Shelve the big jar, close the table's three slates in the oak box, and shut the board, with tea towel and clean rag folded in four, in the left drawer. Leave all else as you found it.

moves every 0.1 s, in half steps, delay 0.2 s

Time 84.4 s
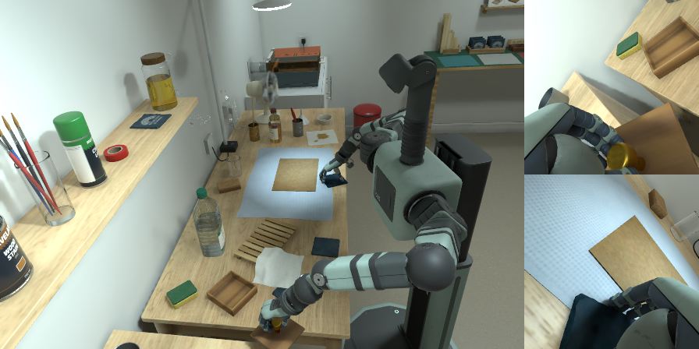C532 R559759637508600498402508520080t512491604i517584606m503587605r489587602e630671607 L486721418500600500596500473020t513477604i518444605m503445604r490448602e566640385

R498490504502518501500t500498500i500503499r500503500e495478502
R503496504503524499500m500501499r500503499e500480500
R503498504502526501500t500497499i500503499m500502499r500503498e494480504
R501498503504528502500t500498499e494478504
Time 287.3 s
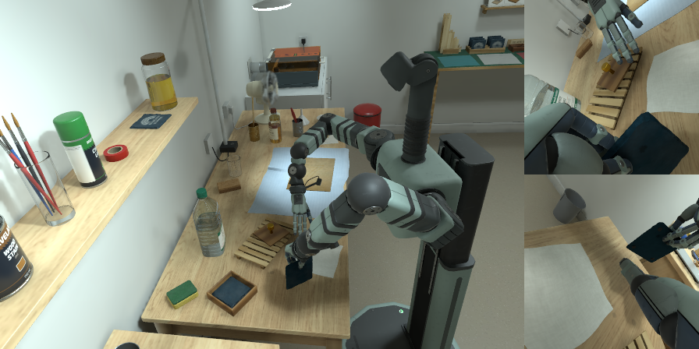C532 R515739540499600499492499400022t546587562i522618585m504627589r485622582e554675617 L505726475501600500550499413000t511467604i518456606m504455606r490456600e546622423

L489496495499464502500t503465479i497527485m500504498r501506497
L487496494500464500500
L488496492500464500500
L488496492499464502500
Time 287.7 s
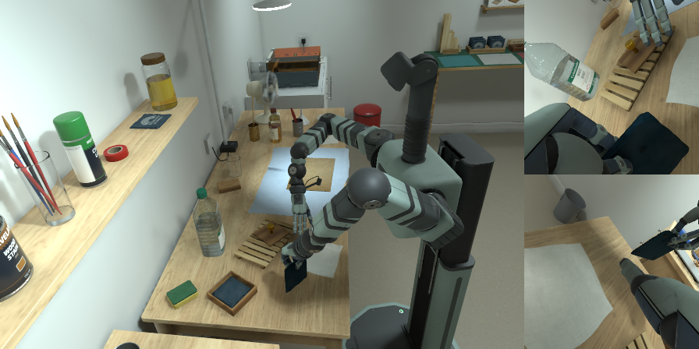C532 R515739540499600499492499400022t546587562i522618585m504627589r485622582e554675617 L502726474501600500571499430000t511467604i518456606m504455606r490456600e546620426

Ri500499500 L487496494499464502500
Ri501502497 L487496494500464500500
L487496494500464500500
L486496491500464500500
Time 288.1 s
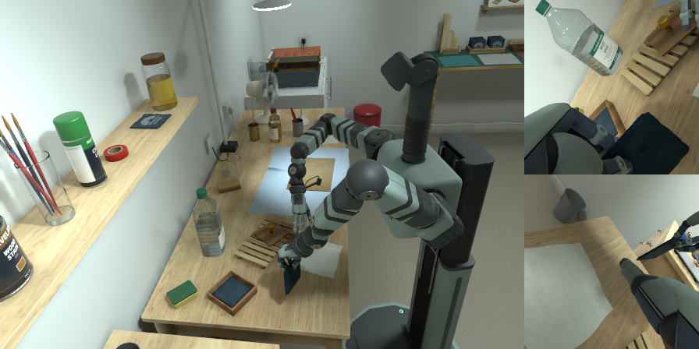C532 R515739540499600499492499400022t546587562i522617586m504627588r485622582e554675617 L499725473500600500588499452000t511467604i518456606m503455606r490456600e546618432

Ri500503496 L488496492499462502500
L488498492499462502500
L487496494500464500500
L487496494500464500500
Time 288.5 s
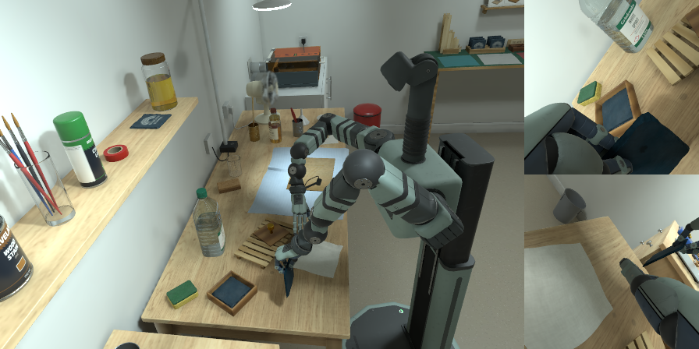C532 R515739540499600499492499400022t546587562i522618585m504627588r485622582e554675617 L496725472500600499597500478000t511467604i518456606m503455606r490456600e546616441

L488496492500464500500
L488496492500462500500t504465479m500505498r501505497
L487496494499462502500
L487498494499464502500
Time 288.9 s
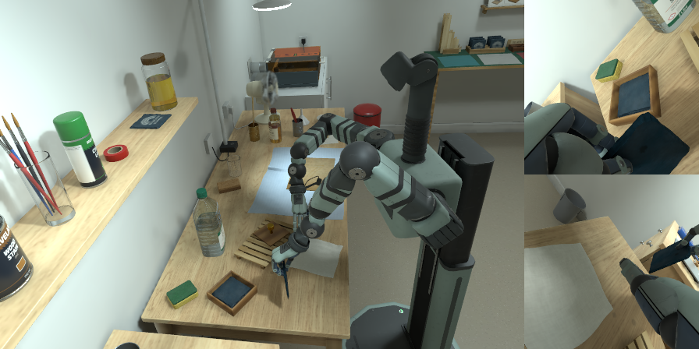C532 R515739540499600499492499400022t546587562i522618585m504627588r485622582e553675617 L493725471501600500600499505000t511467604i518456606m503455606r490456600e546616450

L487496494500464500500
L488496492500464500500
Rm500502497 L488496492500464500500m501506497r500505497
L488496492499464502500
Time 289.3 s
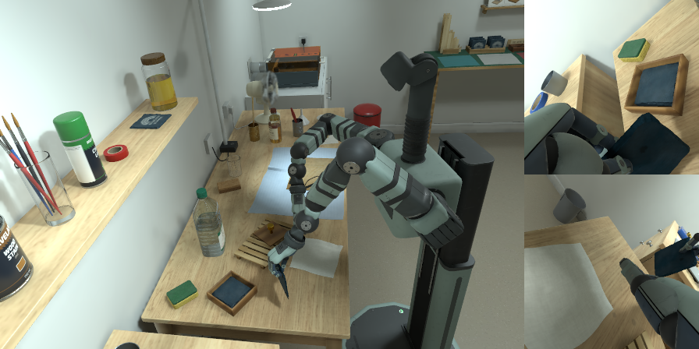C532 R515739540499600499492499400023t546587562i522618585m504627588r485622582e553675617 L490724470500600500595500532000t512467604i518456606m503455606r490456600e545618457

L488496492499464502500
L487498494502464501500
L487498494503464499500t505465479r501504498e479524499
Ri500499500 L486500493509466500500e473526478
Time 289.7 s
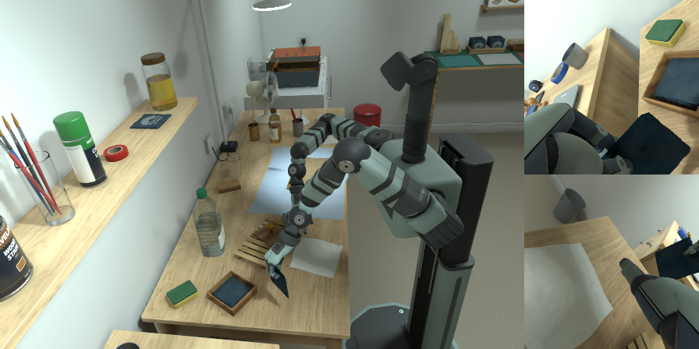C532 R515739540499600499492499400022t546587562i522618584m504627589r485622582e553675617 L486724468500600500582500557000t512467604i518456606m504455606r489456600e543621462

Ri500502497 L483502494514468502500e477522474
L485504495518470504500e481518480
L486504498519470502500
L484502497519468502500
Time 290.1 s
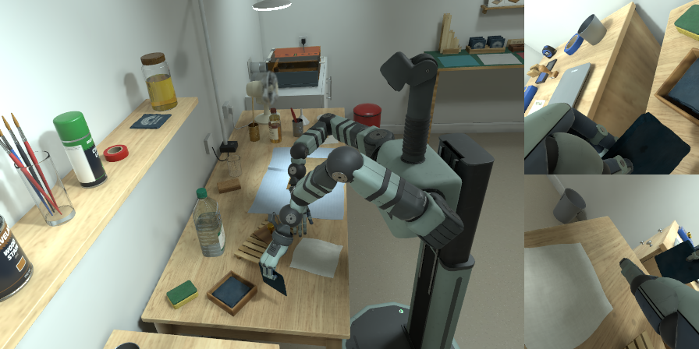C532 R515739540499600499492499400022t546587562i522617585m504627589r485622582e553675617 L482725468498600509566494575000t512467604i518456606m504455606r489455600e539626458

L484504497519468502500
L484504497519470502500
L484504497518470504500
L487504496518470504500e490516489
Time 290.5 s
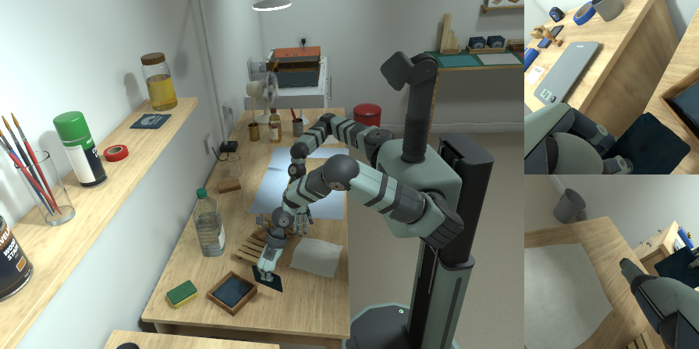C532 R515739540499600499492499400022t546587562i522618585m504627589r485622582e554675617 L478726468493597523546483587000t512467604i518456606m504455606r489455600e536629454

L487504496519470502500e490514489
L486504498519468502500e489518486
L486506498519468502500i497527484r501503499e488520483
L484506497519470502500
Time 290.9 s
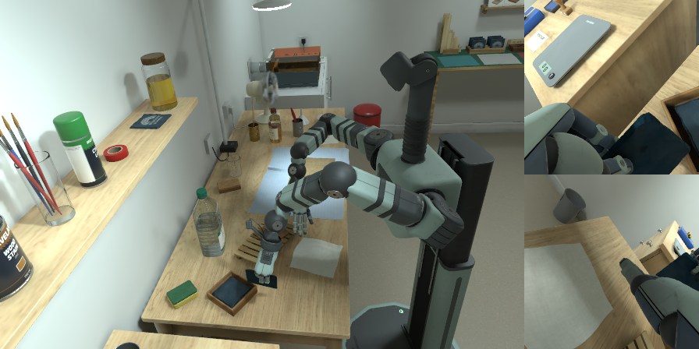C532 R515739540499600499492499400022t546587562i522618585m504627589r485622582e554675617 L474727468484593533526471592000t512467604i518456606m504455606r489455600e534632450

L484504497519470502500
L486504498519470502500
Ri500499500 L486504498518468504500
Ri501502497 L486504498518468504500
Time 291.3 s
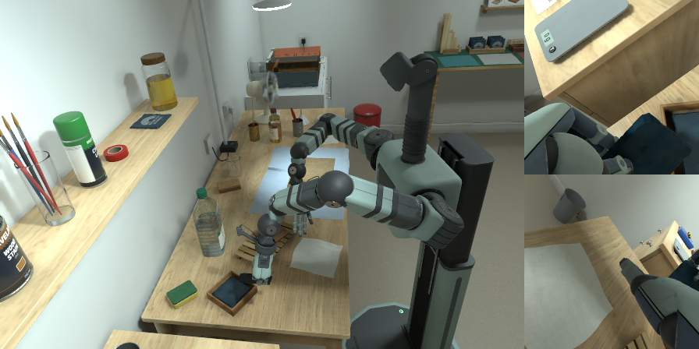C532 R515739540499600499492499400022t546587562i522618584m504627588r485622582e554675617 L470729468475587541505458591000t512467604i518457606m504455606r490455601e531636446

L486506498519470502500
L486506498521470503500
Ri500503496 L486506498521468503500
L481510507519470502500
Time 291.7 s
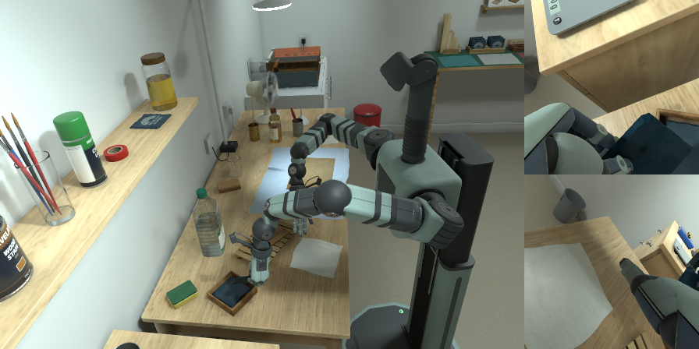C532 R515739540499600499492499400022t546587562i522618585m504627588r485622582e554675617 L466730468462581546485446583000t512467604i518457606m504455606r490455601e530640442

L479516516519470502500
L476518522518470504500
L474520521518468504500
L474520521519468502500t506465478m500507496
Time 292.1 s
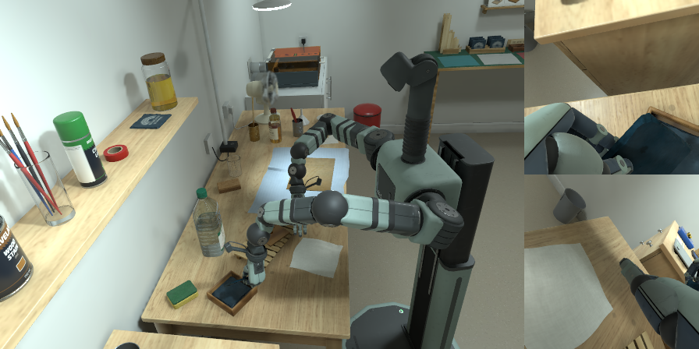C532 R515739540499600499492499400022t546587562i522618585m504627588r485622582e554675617 L460733471450573546468435568000t512467604i518457606m504455606r490455601e527646441

L475518519519470502500
L481514516514476502500
L488510512510484503500
L495504506505492503500
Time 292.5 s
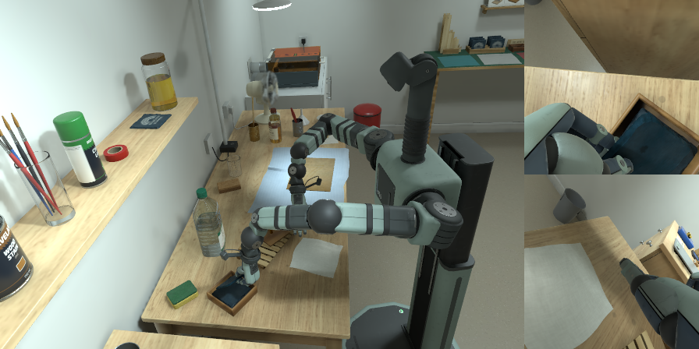C532 R515739540499600499492499400022t546587562i522618585m504627588r485622582e554675617 L454737475439567543455426551000t512467604i518456606m503455605r490455601e525654443

hold
hold
hold
Ri500499500 L504498497
Ri500502497
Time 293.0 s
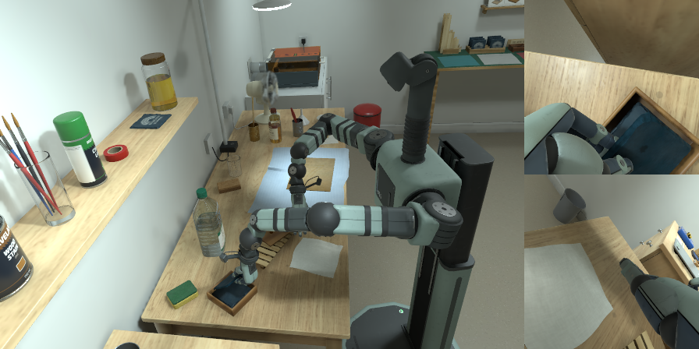C532 R515739540499600499492499400022t546587562i522617586m504627588r485622582e554675617 L453738476437565542454425548000t512467604i518456606m503455605r490455601e525655444

L505498498
hold
hold
L504498497
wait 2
L503500499502500501500
Rm500502497 L501502498504498500500
L501504498504498500500
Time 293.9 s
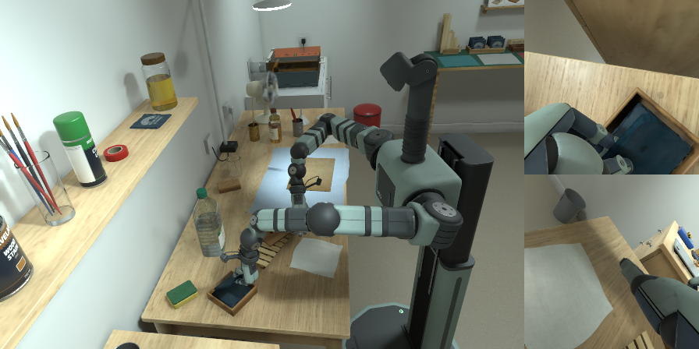C532 R515739540499600499492499400023t546587562i522618585m504627588r485622582e554675617 L453738476437565542454425548000t512467604i518456606m503455605r490455601e525655443

L501506498505498503500
L499508497507498503500t506465479m501508496r500503499
Rm500502497 L499510497508498502500
L499510497507498503500
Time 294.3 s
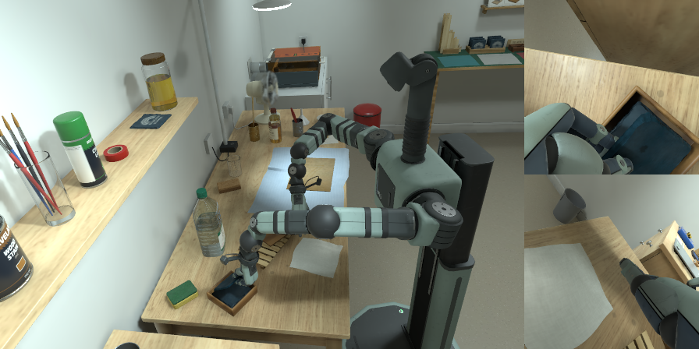C532 R515739540499600499492499400022t546587562i522618585m504627588r485622582e554675617 L453740477436563544454423544000t512467604i518456606m503455605r490455601e524657441

L501510498507500503500
Ri500499500 L501508498507500503500
Ri501502497 L501508498505498503500
L501510498
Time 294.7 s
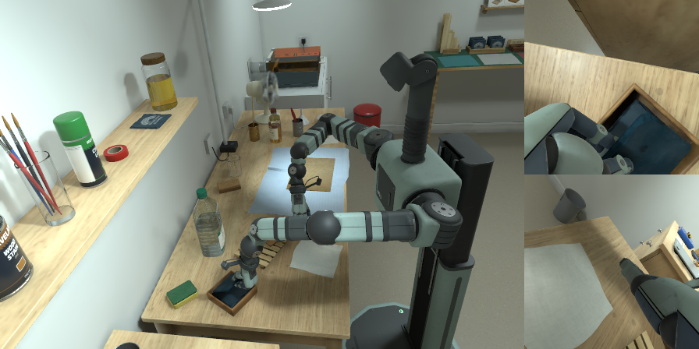C532 R515739540499600499492499400022t546587562i522618585m504627589r485622582e554675617 L452742476435559547455420540000t513467604i518456606m504455605r489455601e524659439

L503510499502500501500
Ri500503496 L503510499
L504508497503500504500
L504510497
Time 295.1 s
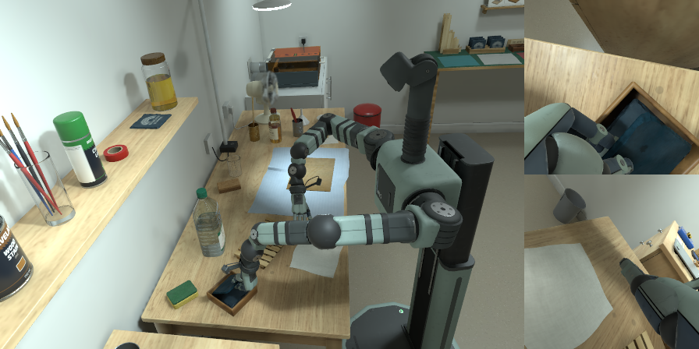C532 R515739540499600499492499400022t546587562i522618585m504627589r485622582e554675617 L451745477434558547456419538000t513467604i518456606m504455605r489455601e524661438

L504510497
L504508497502500501500
L504506497
L504506497501500503500
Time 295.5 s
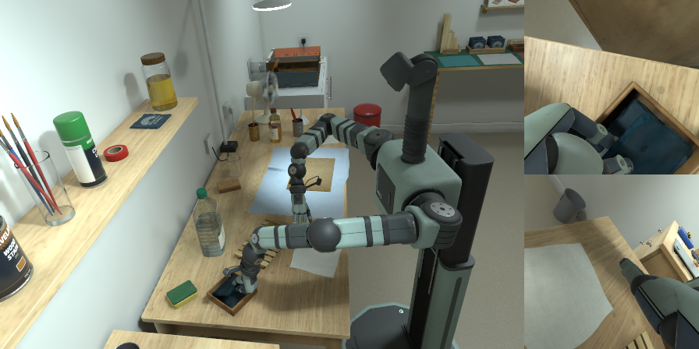C532 R515739540499600499492499400022t546587562i522618585m504627589r485622582e554675617 L451747476433557548457418537000t513467604i518456606m504455605r489455601e524663437

hold
L503500499
hold
hold
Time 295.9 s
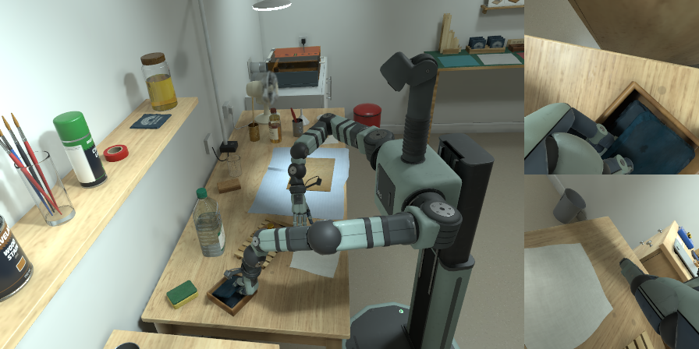C532 R515739540499600499492499400022t546587562i522618585m504627589r485622582e554675617 L452749476432555548458417536000t513467604i518456606m504455605r489455601e524664437

L503498499499500497500t504474487i498520490m500505497r500502500
L500496500496500494500t501492497i499506498m500502499r500501500
Ri500499500 L499496502493500492500t500501500i500499500m500499500r500499500
Ri500502497 L498494504491500491500r500500499
L497494501492500489500r500500499
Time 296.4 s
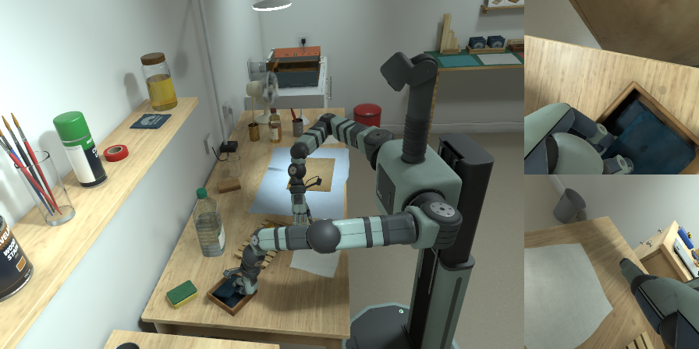C532 R515739540499600499492499400022t546587562i522618585m504627588r485622582e554675617 L451748476434558547455419538000t513468604i518455606m504455606r489454602e524664441

L497492501492500489500r500499500
L499494502492500489500t500502500i500499500m500498500r500497500
L499494502492500489500i500499499
L498494504493500492500t500506499i500492499m500494499r500494500
